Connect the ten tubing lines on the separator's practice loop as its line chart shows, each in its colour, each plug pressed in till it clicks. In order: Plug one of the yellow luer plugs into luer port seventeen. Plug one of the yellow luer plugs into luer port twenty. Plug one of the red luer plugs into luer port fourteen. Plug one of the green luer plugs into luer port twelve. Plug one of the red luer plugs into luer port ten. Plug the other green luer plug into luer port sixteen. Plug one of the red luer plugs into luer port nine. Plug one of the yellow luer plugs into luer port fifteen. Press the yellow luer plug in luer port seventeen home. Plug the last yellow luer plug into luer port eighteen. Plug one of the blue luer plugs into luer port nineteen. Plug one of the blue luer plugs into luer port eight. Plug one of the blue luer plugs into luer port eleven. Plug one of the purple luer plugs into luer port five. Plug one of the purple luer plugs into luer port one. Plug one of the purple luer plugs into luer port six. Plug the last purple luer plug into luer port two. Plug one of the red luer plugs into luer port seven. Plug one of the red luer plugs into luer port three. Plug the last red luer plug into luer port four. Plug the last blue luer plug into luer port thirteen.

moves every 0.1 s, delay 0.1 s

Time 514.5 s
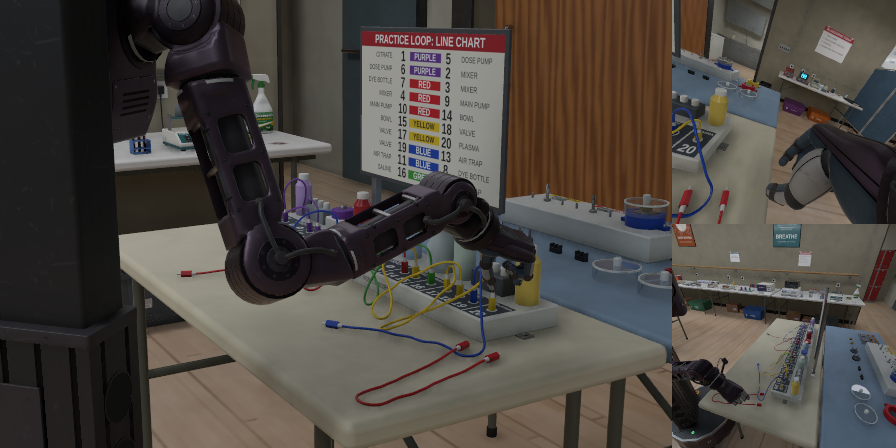C513 R561599566507593537596484523014t512521605i513558605m505537562r492534555l482533550e478577510

hold
R494499501
R486498502499499500500
R472497500497492499500
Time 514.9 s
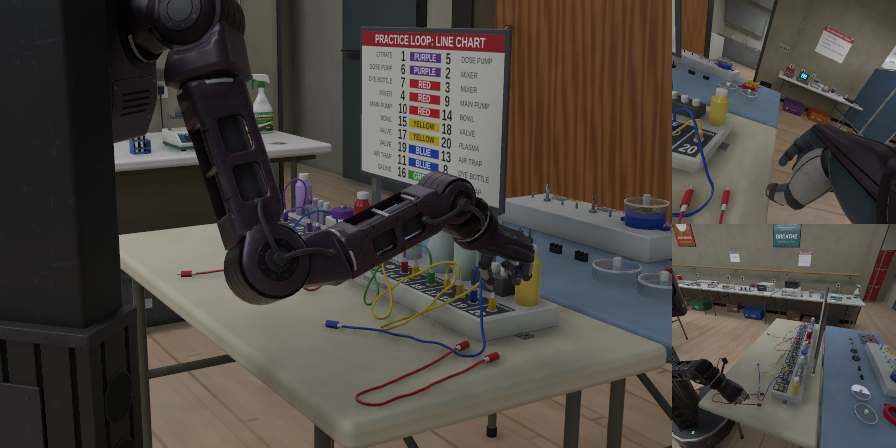C513 R560599566507593537596484523014t512521605i513558605m505537562r492534555l482533550e478577510

R461495496494484497500
R453494492492477496500
R451494491491474495500
R452495492491471494500
